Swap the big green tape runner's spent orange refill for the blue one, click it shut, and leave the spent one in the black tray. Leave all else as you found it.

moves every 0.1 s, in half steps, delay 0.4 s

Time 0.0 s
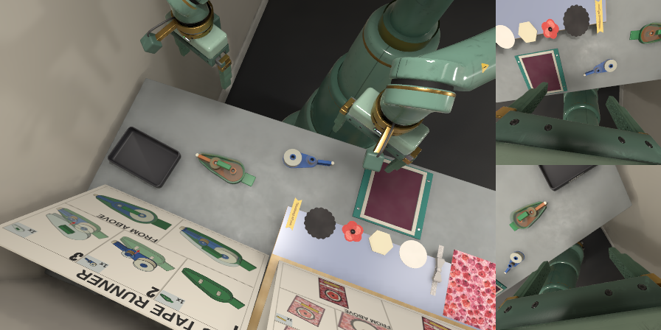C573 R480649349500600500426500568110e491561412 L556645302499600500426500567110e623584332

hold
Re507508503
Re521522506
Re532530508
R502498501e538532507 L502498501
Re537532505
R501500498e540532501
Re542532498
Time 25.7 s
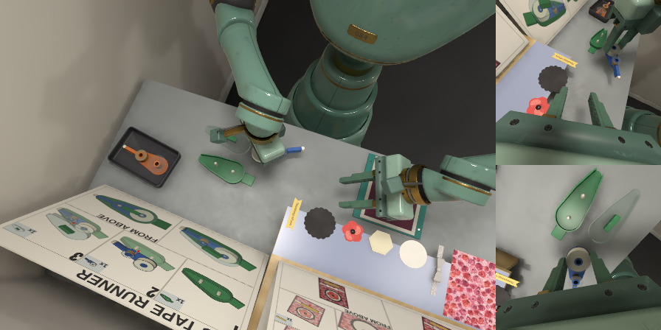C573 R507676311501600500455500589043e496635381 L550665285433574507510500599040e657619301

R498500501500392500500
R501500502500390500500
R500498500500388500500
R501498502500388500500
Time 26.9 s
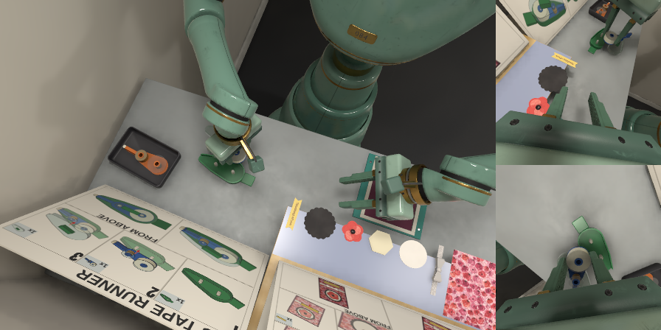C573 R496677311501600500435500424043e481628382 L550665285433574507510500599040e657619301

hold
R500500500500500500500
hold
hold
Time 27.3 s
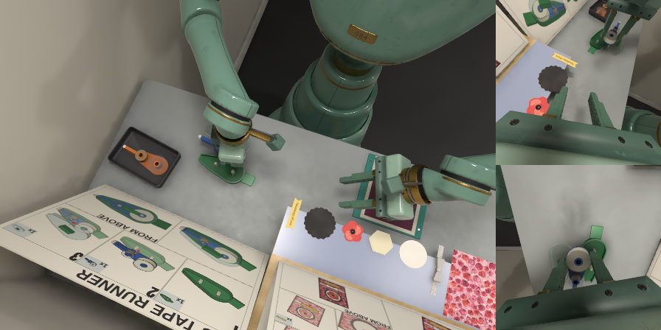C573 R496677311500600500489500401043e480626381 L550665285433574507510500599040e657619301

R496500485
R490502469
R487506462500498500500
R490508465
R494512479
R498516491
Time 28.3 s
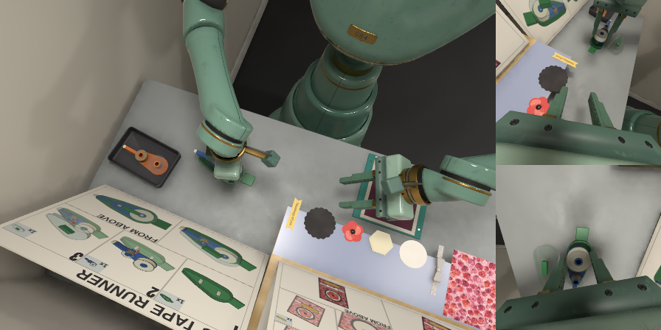C573 R494679303500600501490501400043e483624374 L550665285433574507510500599040e657619301

R500512500
hold
hold
R500500503500500500515
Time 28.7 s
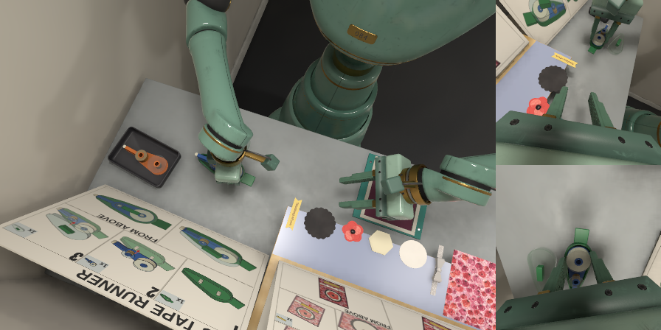C573 R494684302500600500490501400043e484625374 L550665285433574507510500599040e657619301

hold
hold
hold
R500490500
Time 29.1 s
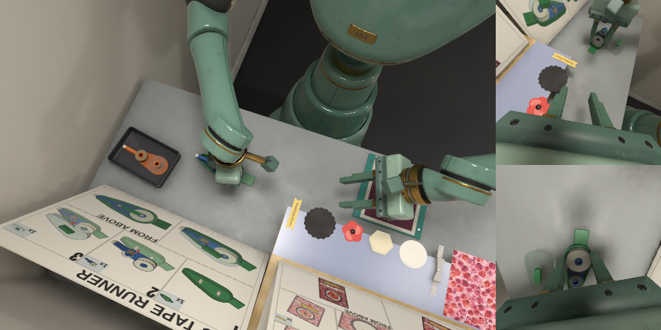C573 R494685302500600500490500400043e485625374 L550665285433574507510500599040e657619301

R500472500
R501462504499502498500
R500462510499506498497
R500474528500514500500
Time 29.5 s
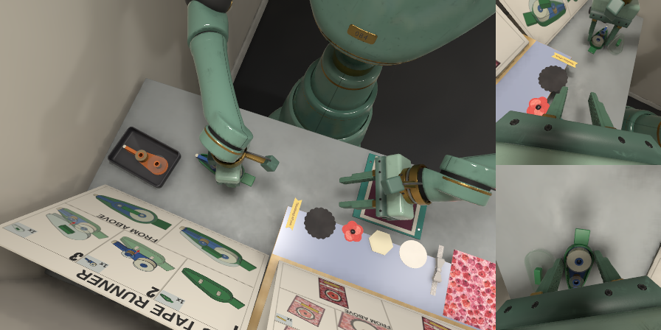C573 R494685303500600500490500400058e485625374 L550665285433574507510500599040e657619301

R496488552501524502494
R496500568502532499487e481520559
R497502572502534499500
R497502567502532499496
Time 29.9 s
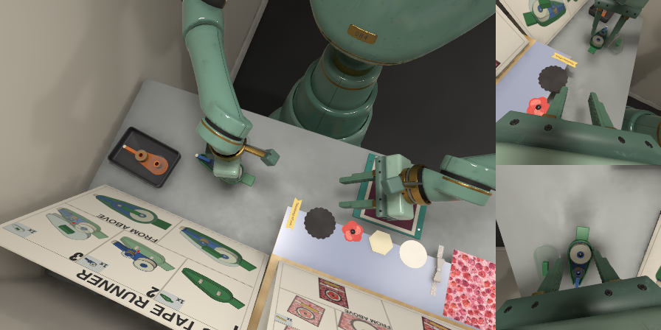C573 R494678304500600499487499401055e482624375 L550665285433574507510500599040e657619301

R497502554502526499500
R498502532502516499500
R499500514
R501500504
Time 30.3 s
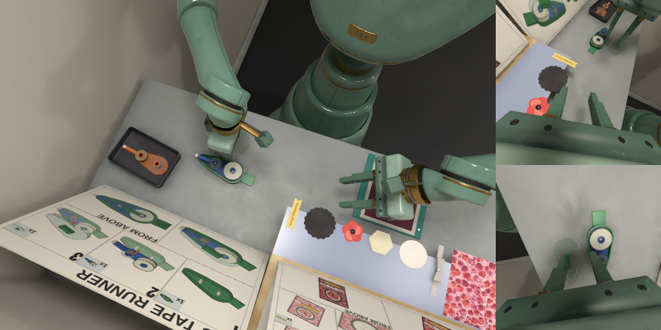C573 R493678318500600499466499406038e478628387 L550665285433574507510500599040e657619301

R501500502501500502500
hold
hold
R497514500500502500490
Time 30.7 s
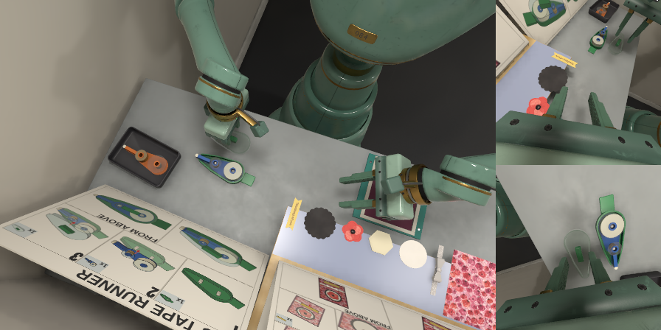C573 R492678323501600500456500410038e475628394 L550665285433574507510500599040e657619301

R496528498500502500486
R497534500
R497528500
R500516500
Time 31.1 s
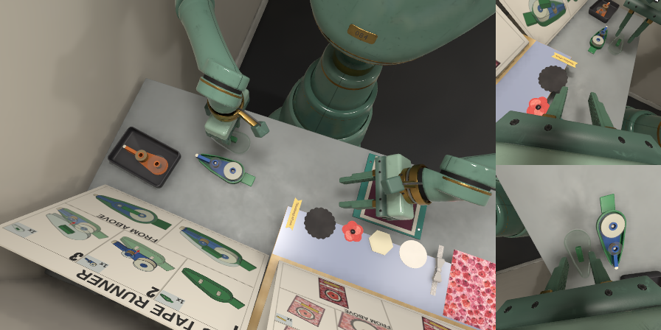C573 R492678323500600500456500410038e475628394 L550665285433574507510500599040e657619301

hold
hold
R500500503500500500476
hold
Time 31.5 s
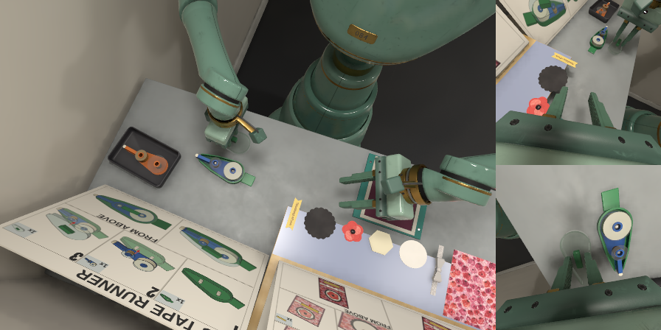C573 R492685323500600500456500410024e477630394 L550665285433574507510500599040e657619301

hold
R500498500
R500496500
R500476500
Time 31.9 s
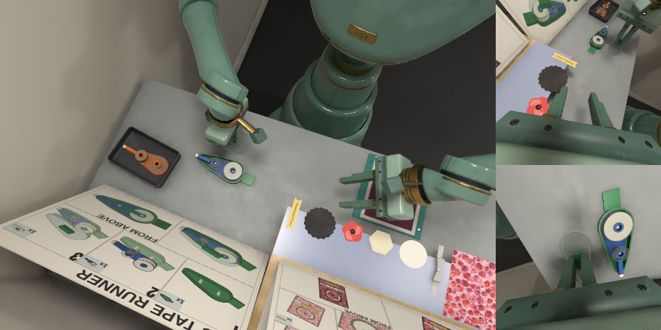C573 R492685323500600500456500410011e478630394 L550665285433574507510500599040e657619301

R500458497
R496456483
R494468464500498500500
R491486441
R488498428500496500500
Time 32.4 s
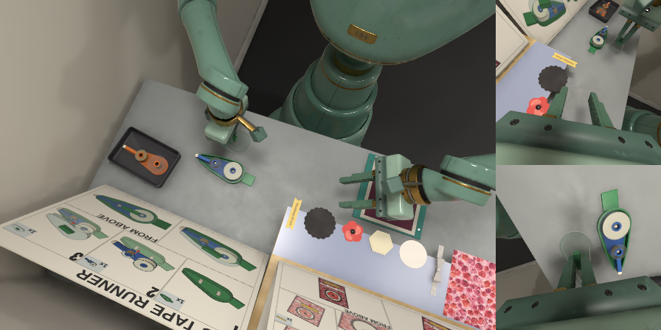C573 R492682323500600500456500410011e477630394 L550665285433574507510500599040e657619301

R487502433e529490443
R491502451
R496502473
hold
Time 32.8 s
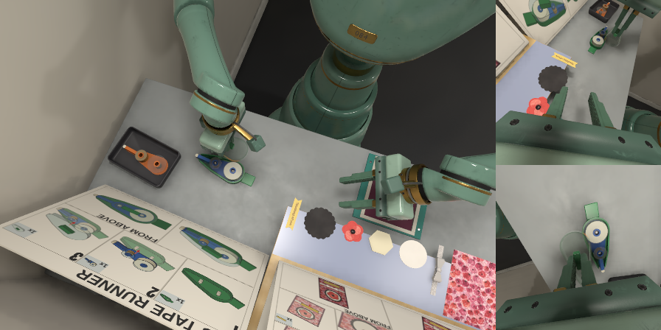C573 R490677314500600501457501410011e477627387 L550665285433574507510500599040e657619301

hold
hold
R500508500
R500516500
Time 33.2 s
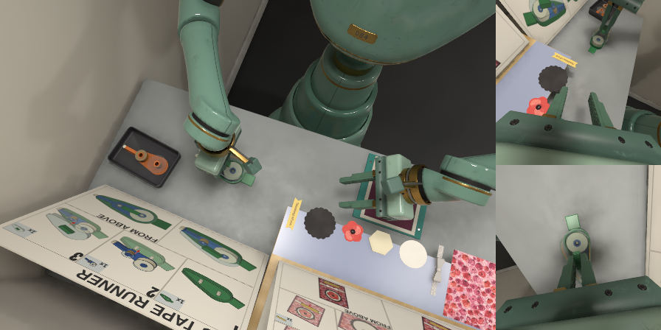C573 R488677305500600500458501409011e481624377 L550665285433574507510500599040e657619301

R500520500
R500518500
R501516502
R501516502
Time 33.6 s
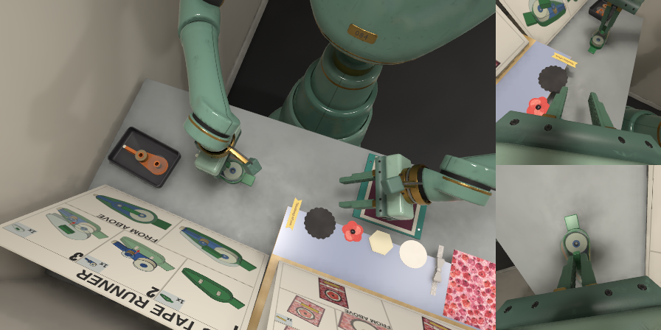C573 R488678305500600500458500409011e481625377 L550665285433574507510500599040e657619301

R500518503
R500524503
R500524503
R500522503
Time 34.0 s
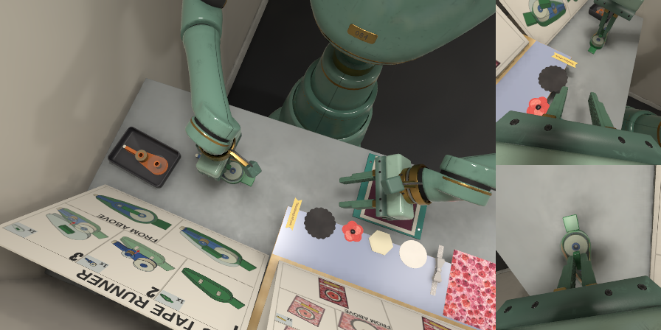C573 R488682305500600500458500409011e483625377 L551665285433574507510500599040e657619301

R500514503
R500504503
R500496503
R500488503
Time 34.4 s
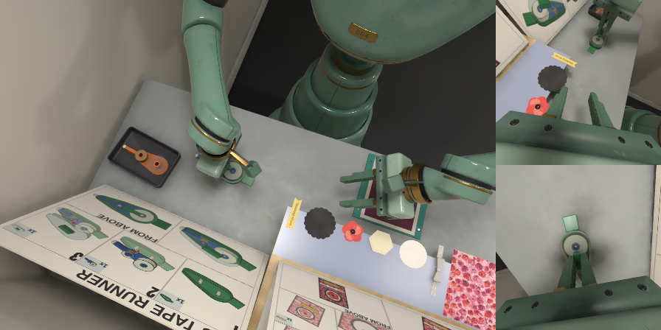C573 R488682305500600500458500409011e483625377 L551665285433574507510500599040e657619301

R501488502
hold
hold
R500498500
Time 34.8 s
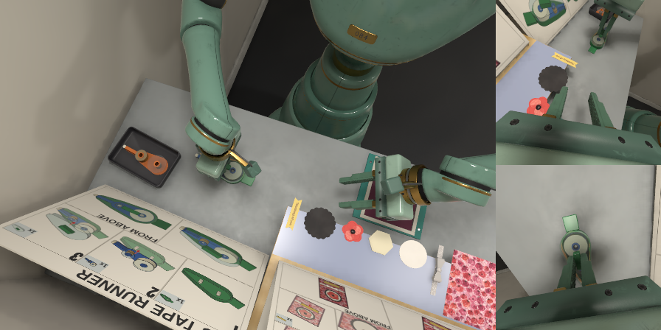C573 R488682305500600500458500409011e482625377 L550665285433574507510500599040e657619301

hold
hold
hold
R501496502
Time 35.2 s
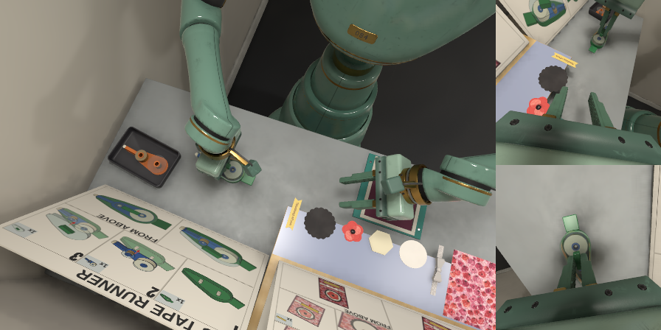C573 R488681305500600500458500409011e482625377 L550665285433574507510500599040e657619301

hold
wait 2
R500506500
R500512500500500500525
R500510500
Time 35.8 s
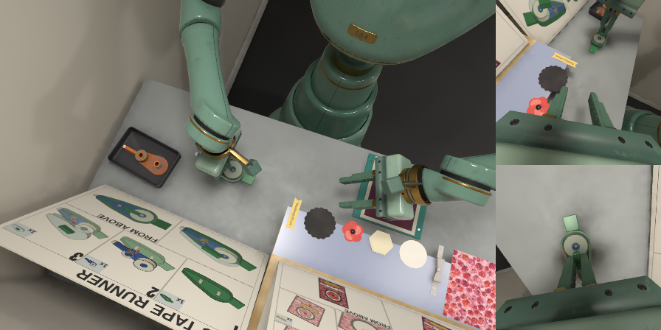C573 R488680305500600500458500409011e482625377 L550665285433574507510500599040e657619301

hold
hold
R500496503
R500478503
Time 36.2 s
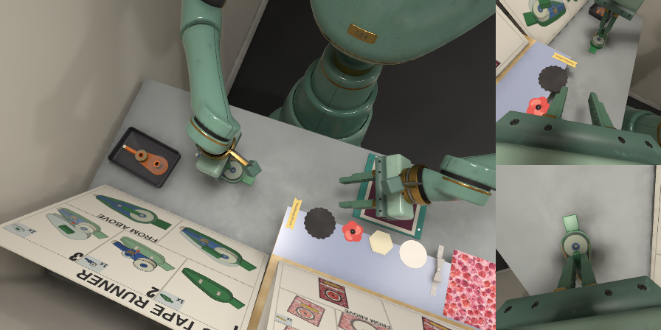C573 R488682305500600500458500409025e482625377 L550665285433574507510500599040e657619301

R500456503500500500507
R503440507
R506434513500500500507
R505438516
